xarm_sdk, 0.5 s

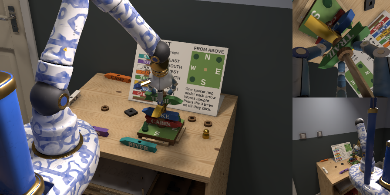R 465 -205 941, 41 10 -91, 88 23 42, 52, tips 0 -32 146, 30 18 147, -30 18 147. Base. Camera -708 -616 1666, 80 32 -51, 37 -93 -2
arm.set_servo_cartesian([465.1, -204.9, 941.2, 155.0, 0.3, 104.8])
arm.set_gripper_position(311)
arm.move_thumb(0.0, -32.5, 146.4)
arm.move_index(29.7, 18.3, 146.5)
arm.move_middle(-29.7, 17.7, 146.5)
base.move(0.0, 0.0, 0.0)

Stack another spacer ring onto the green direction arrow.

arm.set_servo_cartesian([459.1, -206.2, 947.2, 155.0, 0.3, 104.8])
arm.set_gripper_position(298)
arm.move_thumb(0.0, -32.3, 146.6)
arm.move_index(28.4, 16.4, 146.9)
arm.move_middle(-29.2, 16.4, 146.3)
base.move(-0.1, 0.1, 0.0)
